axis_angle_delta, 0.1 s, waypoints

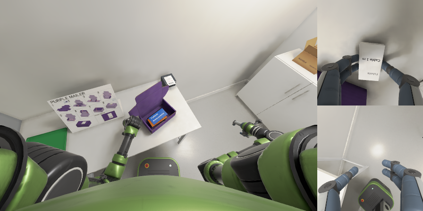R 352 -550 153, 35 -15 -93, -71 -68 -16, 54, tips 0 -36 145, 12 35 147, -12 35 147. L 388 208 24, -1 -1 -100, 46 89 -1, 45, tips 0 32 145, 12 -31 146, -12 -31 146. Base. Head 0 60. Camera 99 -1 906, 50 0 -87, 0 -100 0

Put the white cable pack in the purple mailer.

right position: 0.0 0.0 0.0; rotation: 0.22 -0.54 0.82 0.5; gripper: 5.4; thumb: 0.0 0.0 0.0; index: 0.0 0.0 0.0; middle: 0.0 0.1 0.0
left position: -0.1 -2.0 4.9; rotation: -0.71 0.67 0.20 0.2; gripper: 3.1; thumb: 0.0 -0.9 -0.2; index: 0.0 0.6 -0.1; middle: 0.0 0.8 -0.1
base: 0.0 0.0 0.0
head: -0.4 0.0
